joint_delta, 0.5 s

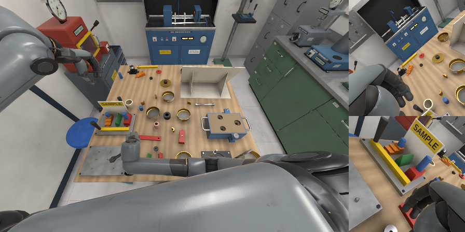R joints 16 -1 -72 85 -19 -75 70, 394 170 919, -1 1 -100, 98 19 -1, 45, tips 16 16 124, 26 78 124, 6 78 125, -13 40 66. L joints 38 74 -21 129 67 -80 41, 546 216 1286, 1 0 -100, -97 26 -1, 26, tips 16 -25 124, 25 -68 124, 6 -68 125, -13 -40 67. Torso joints 841. Base. Head -11 57. Camera 119 -13 1583, 54 -11 -84, -20 -98 0

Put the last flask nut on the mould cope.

R533500454404514568580501t500500500i500500500m500500500r500500499 L500500499501499500501501t500500500i500500500m500500500r500500500 B500500500 E501500
